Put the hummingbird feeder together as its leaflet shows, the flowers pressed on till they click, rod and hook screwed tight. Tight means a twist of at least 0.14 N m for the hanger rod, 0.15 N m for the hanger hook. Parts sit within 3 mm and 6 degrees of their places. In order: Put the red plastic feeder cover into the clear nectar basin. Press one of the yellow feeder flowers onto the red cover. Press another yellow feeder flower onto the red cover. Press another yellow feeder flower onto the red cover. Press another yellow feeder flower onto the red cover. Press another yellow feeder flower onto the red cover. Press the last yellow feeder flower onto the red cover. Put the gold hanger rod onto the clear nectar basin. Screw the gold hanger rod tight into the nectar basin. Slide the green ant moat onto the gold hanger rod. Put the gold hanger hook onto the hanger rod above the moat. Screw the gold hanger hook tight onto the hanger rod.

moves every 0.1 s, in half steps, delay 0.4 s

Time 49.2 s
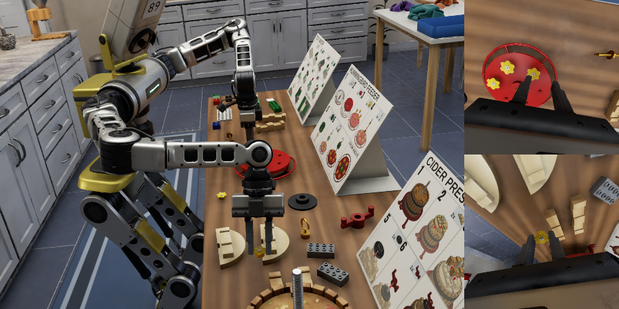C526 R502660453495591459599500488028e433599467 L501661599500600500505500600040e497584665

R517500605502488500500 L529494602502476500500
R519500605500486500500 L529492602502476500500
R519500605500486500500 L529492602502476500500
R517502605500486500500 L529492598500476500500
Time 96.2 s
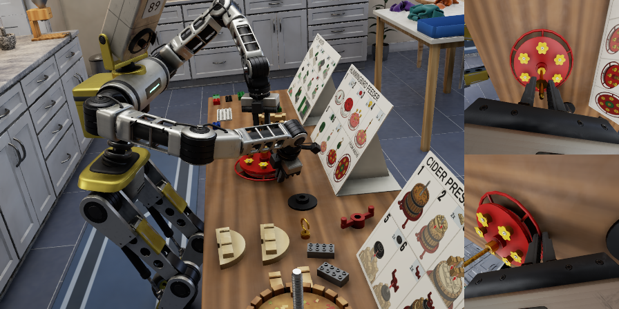C526 R521678562481588543535547419006e469616503 L511649584500600500595500470020e490561644

L500500500500560500500
L500500500500582500500
L500500500500596500500
L502500500500602500500
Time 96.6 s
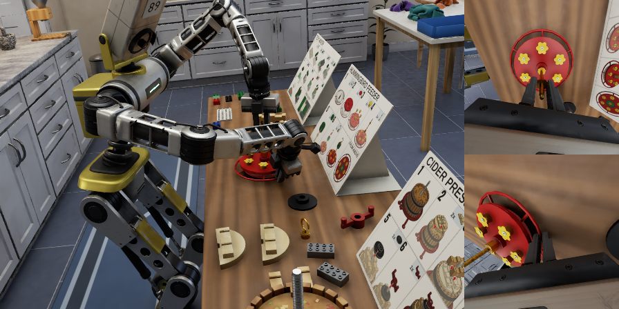C526 R521678562481588543535547419006e469616503 L511649584500600500594500466020e490561644

L502500500500602500500
L500500500500602500500
L500500500500604500500
L500500500500604500500
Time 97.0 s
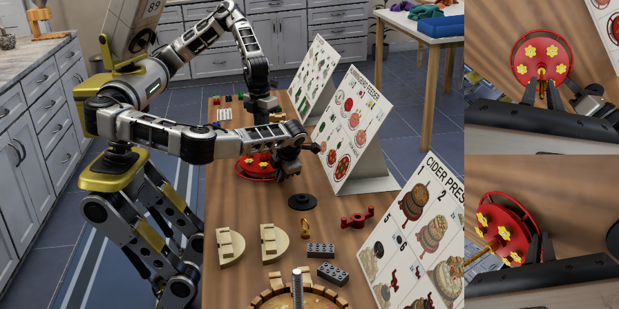C526 R521678562482588543535547419006e469616503 L511649584500600500556500417020e492565647

L500500498500602500500e507518508
L500500498500602500500
L500500498500604500500
L500502500500604500500
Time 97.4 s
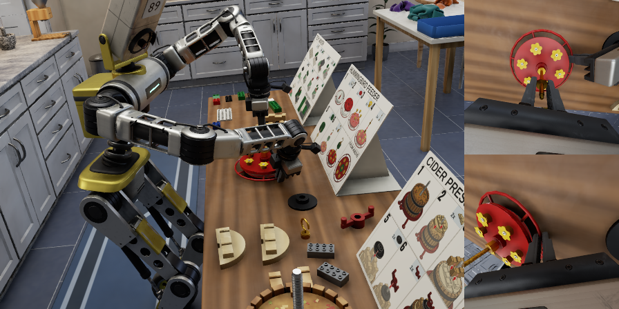C526 R521678562482588543535547419007e469616503 L511649584500600500483500401020e495570650

L500502500498604500500e506516506
L500502500500604500500
L500500498500604500500
L500500498500602500500
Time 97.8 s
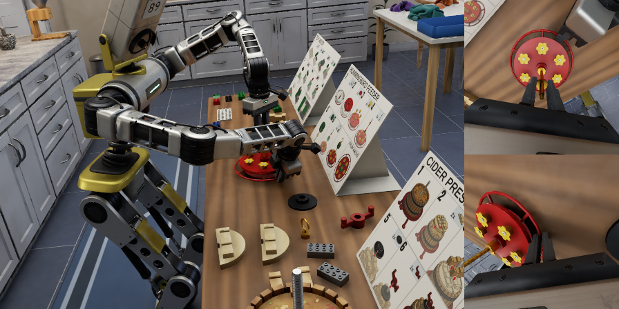C526 R521678562482588543535547419007e469616503 L511649584500600501420500440020e497575652

L500502498500602500500
L500502498498604500500e502510504
L500502498498604500500
L500500498500604500500
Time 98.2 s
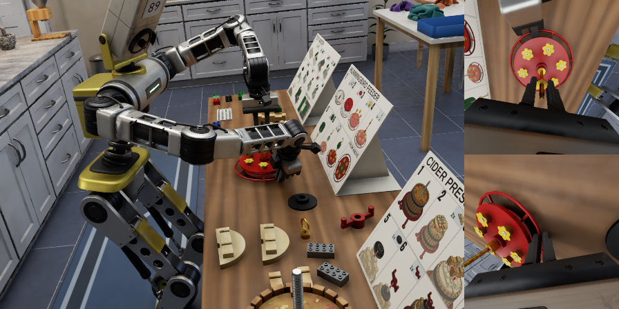C526 R521678562481588543535547419007e469616503 L511649584500600500401500513020e498578653

L500500498500602500500
L500502500500602500500
L500502500500604500500
L500500500500604500500e502510502
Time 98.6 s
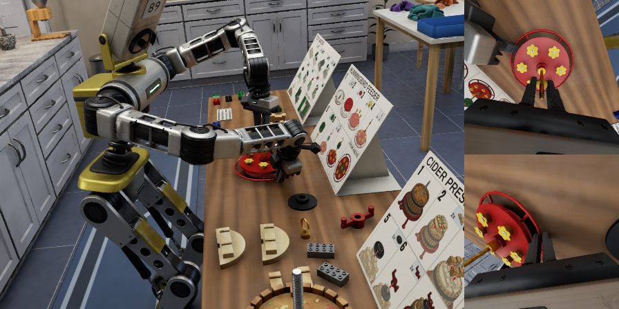C526 R521678562481588543535547419006e469616503 L511649584500600500437500577020e499581654

L500500500500604500500
L500500500500602500500
L500500500500600500500
L500500500500592500500e502508500
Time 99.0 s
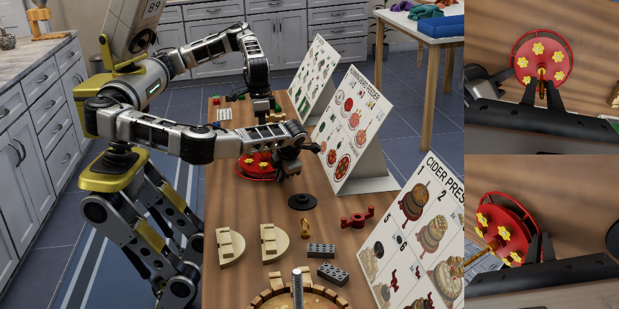C526 R521678562481588543535547419006e469616503 L511649584500600500508500600020e500585654

L500500500500576500500
L500500500500544500500
L500500500500516500500
hold
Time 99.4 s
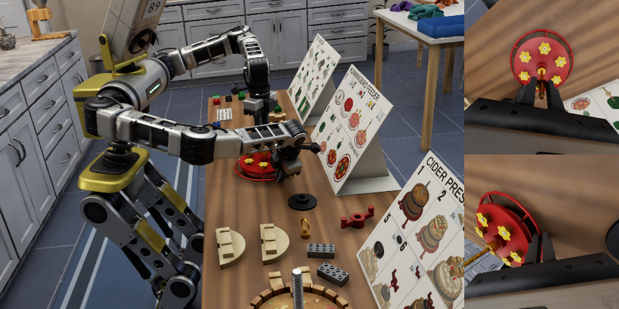C526 R521678562481588543535547419006e469616503 L511649584500600500573500568020e500588655

hold
L500500500500500500514
L500500500500500500510
hold
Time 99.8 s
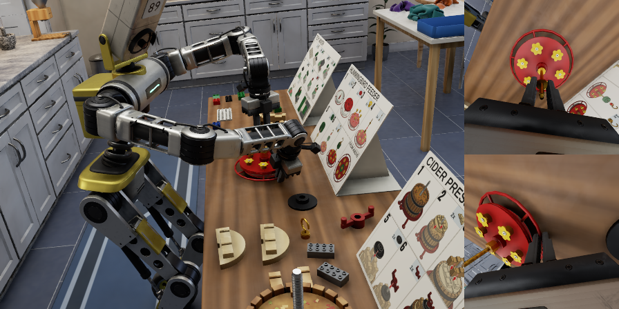C526 R521678562481588543535547419006e469616503 L511649584500600500589500545020e500589655

hold
L500500500500494500500
L500500500500470500500
L500500500500440500500
L500500500500416500500e498488498
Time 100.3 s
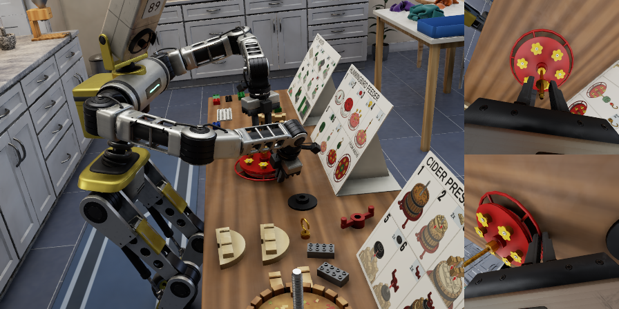C526 R521678562481588543535547419006e469616503 L511649584500600500589500545030e500589655

L498500500500404500500
L500500500500398500500
L500500500500398500500e498488496
L500500500500398500500
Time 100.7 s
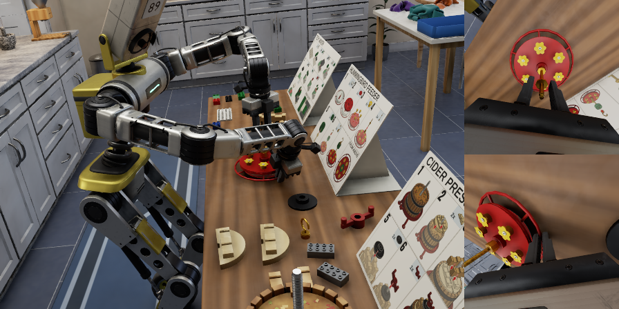C526 R521678562481588543535547419006e469616503 L511649584500600500577500564030e500588655

L500500500500396500500
L500500500500396500500e496484498
L500500500500398500500
L500500500500398500500
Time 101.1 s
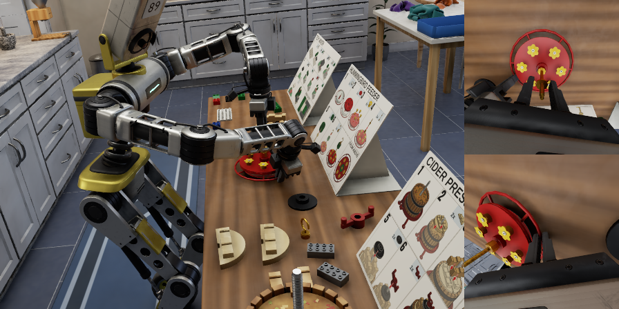C526 R521678562481588543535547419006e469616503 L511649584500600500514500599030e500585654

L500500500498396500500
L500500500500396500500e494480498
L500500500500396500500
L500498498500398500500
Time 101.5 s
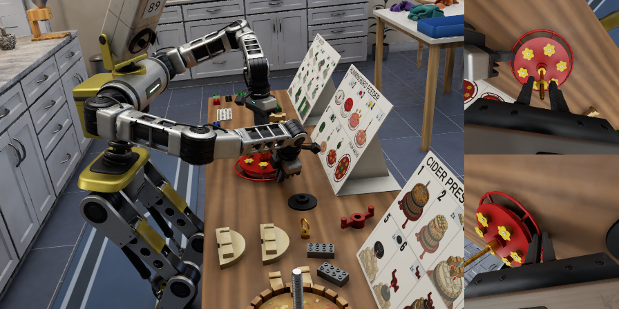C526 R521678562481588543535547419006e469616503 L511649584500600500442500582030e499583654

L500500500500398500500
L500500500500396500500
L500500500500396500500e493480492
L500500500500398500500
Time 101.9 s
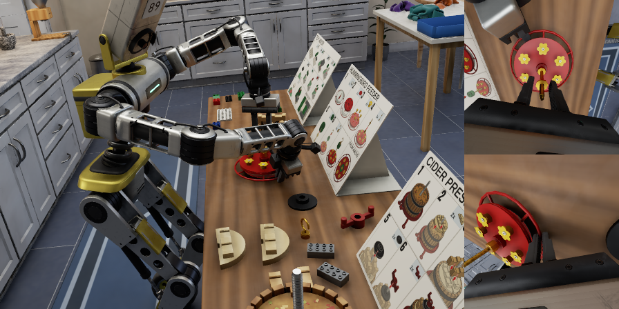C526 R521678562481588543535547419006e469616503 L511649584500600500402500519030e498579653

L500500500500398500500
L500500500500396500500
L500500500500396500500e489474489
L500500500500398500500
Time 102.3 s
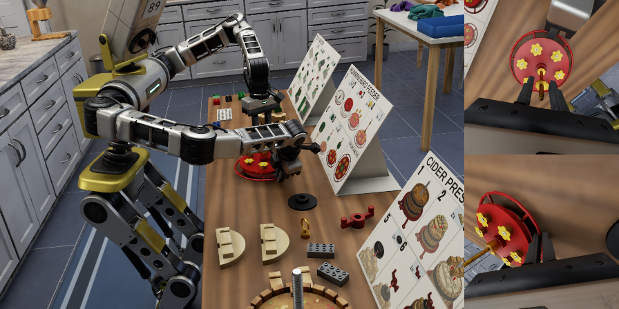C526 R521678562481588543535547419006e469616503 L511649584500600500416500446030e497576652

L500500500500398500500
L500500500500396500500
L500498500500396500500
L500500500500398500500
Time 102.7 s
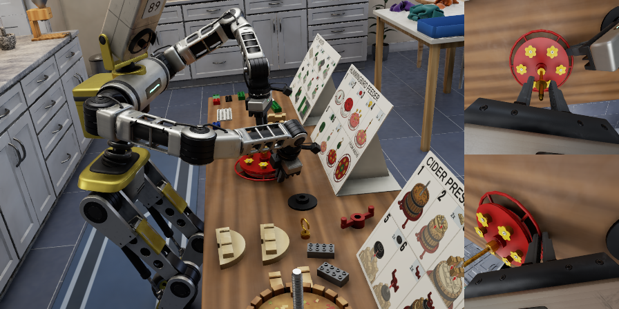C526 R521678562481588543535547419006e469616503 L511649584500600500477500403030e495572650

L500500500500400500500
L500500502500410500500
L500500500500424500500
L498500500500456502500e491486487
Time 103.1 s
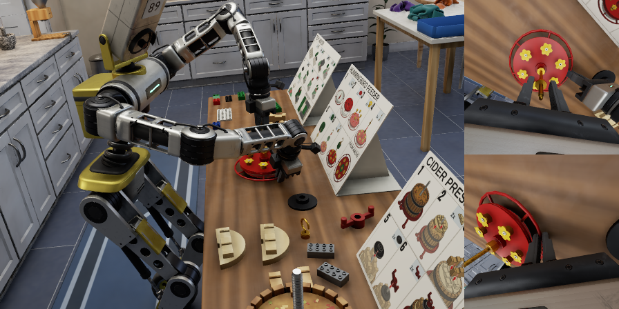C526 R521678562481588543535547419006e469616503 L511649584500600500550500414030e493567648

L500498500500484500500
L500500500
L500500500500500500470
hold
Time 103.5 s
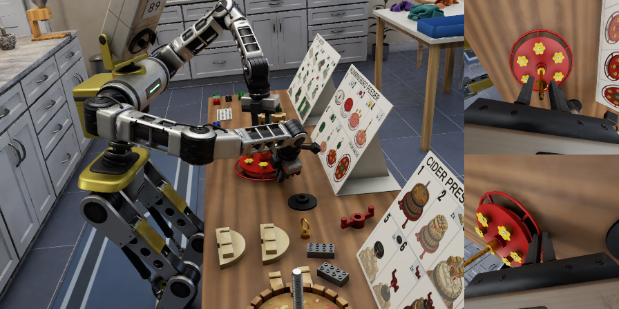C526 R521678562481588543535547419006e469616503 L511649584500600500590500457030e491563646

hold
hold
L500500500500506500500
L500500500500532500500
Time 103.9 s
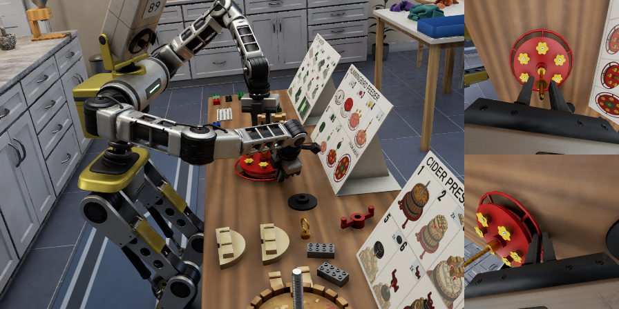C526 R521678562481588543535547419006e469616503 L511649584500600500595500470020e490561645

L500500500500560500500
L500500500500582500500
L500500500500596500500
L500500500500602500500
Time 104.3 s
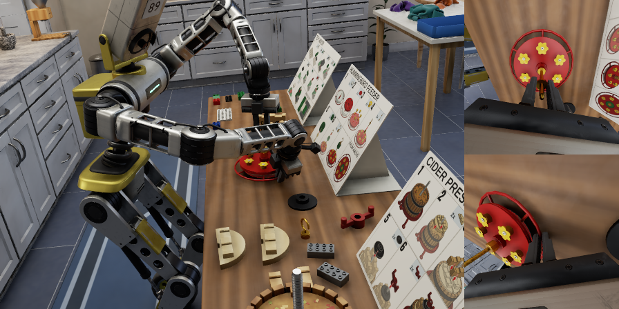C526 R521678562481588543535547419006e469616503 L511649584500600500595500468020e490561645

L500500500500602500500
L500500500500602500500
L500500500500604500500
L500500498500604500500
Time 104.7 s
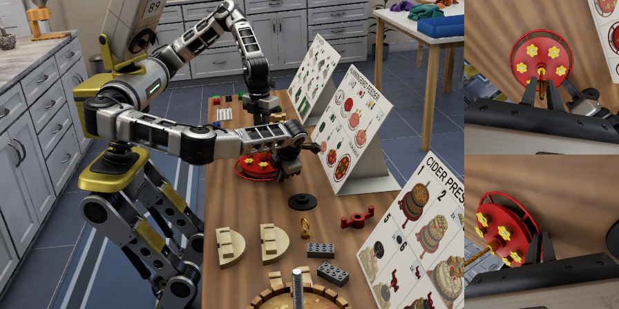C526 R521678562482588543535547419006e469616503 L511649584500600500563500423020e492566648

L500500498500604500500e506516506
L502500500500604500500
L500500500500602500500
L500500500500602500500
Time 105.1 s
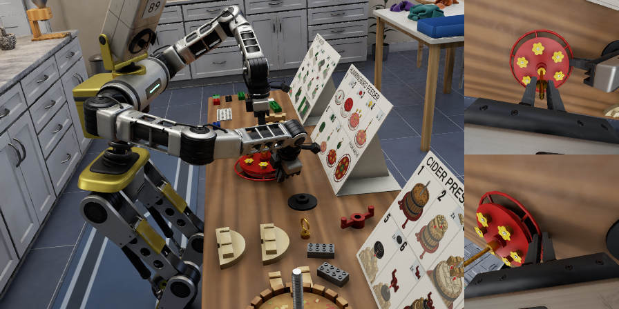C526 R521678562482588543535547419006e469616503 L511649584500600500493500400020e495571651

L500500498500604500500
L500500498500604500500e506514502
L500500500500602500500
L500500500500602500500
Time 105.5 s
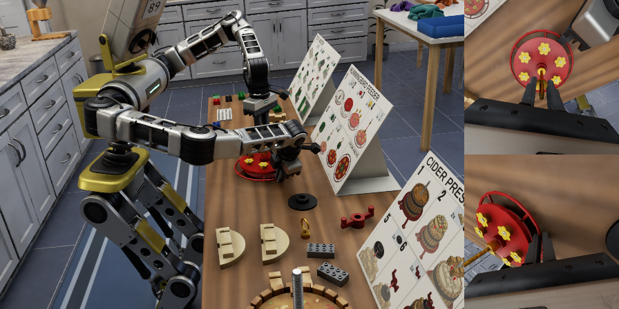C526 R521678562481588543535547419007e469616503 L511649584500600500426500433020e497575652

L500500500500604500500
L500500500500604500500
L500500500500604500500e502510502
L500500498500604500500
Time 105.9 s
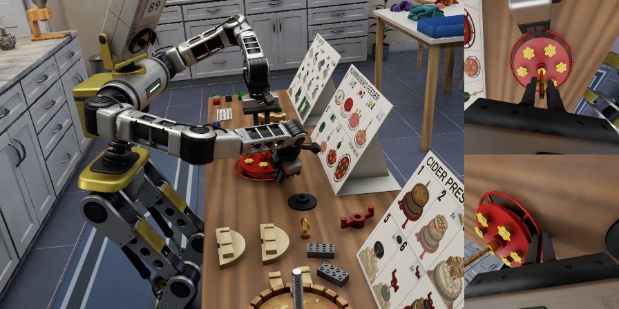C526 R521678562482588543535547419007e469616503 L511649584500600500400500503020e498579653

L500500498500602500500
L500500500500602500500
L500500500500604500500
L500500500500604500500e502508502
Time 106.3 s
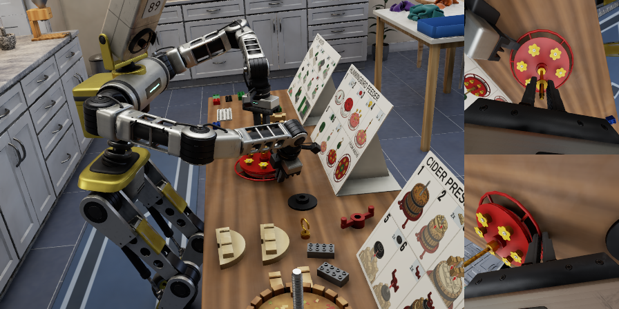C526 R521678562481588543535547419006e469616503 L511649584500600500430500571020e499582654

L500500500500602500500
L500500500500602500500
L500500500500602500500
L500500500500592500500
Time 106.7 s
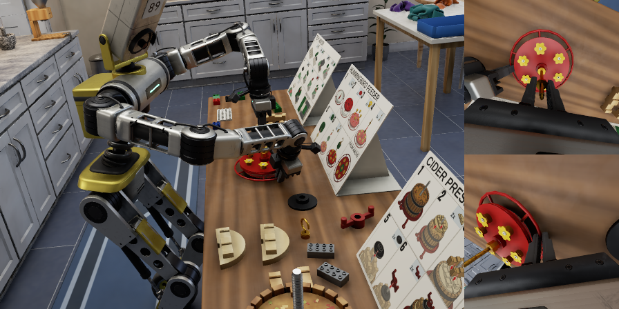C526 R521678562481588543535547419006e469616503 L511649584500600500498500600020e500586654

L500500500500576500500e500502500
L500500500500544500500
L500500500500516500500
hold
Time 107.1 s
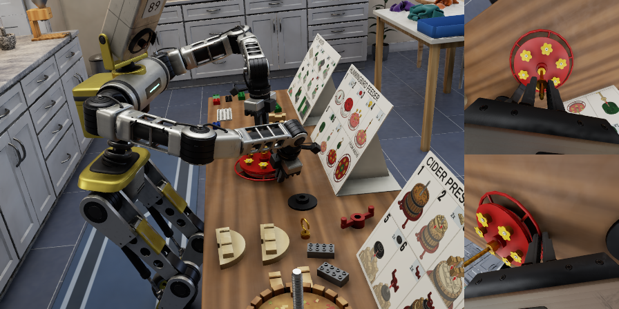C526 R521678562481588543535547419006e469616503 L511649584500600500567500574020e500588655

hold
L500500500500500500515
L500500500500500500510
hold
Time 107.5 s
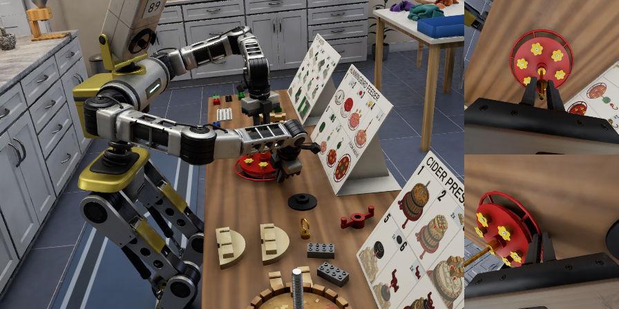C526 R521678562481588543535547419006e469616503 L511649584500600500589500546020e500588655

hold
L500500500500494500500
L500500500500470500500
L500500500500440500500
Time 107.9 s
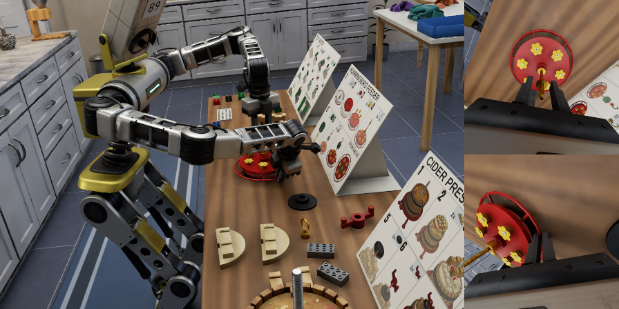C526 R521678562481588543535547419006e469616503 L511649584500600500589500545030e500588655

L500500500500416500500
L500500500500404500500
L500500500500398500500e496482500
L500500500500396500500
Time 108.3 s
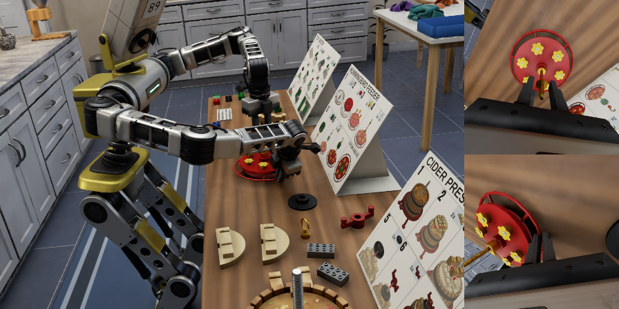C526 R521678562481588543535547419006e469616503 L511649584500600500585500553030e500588655

L500498500500398500500
L500500500500398500500
L500500500500396498500
L500500500500396500500
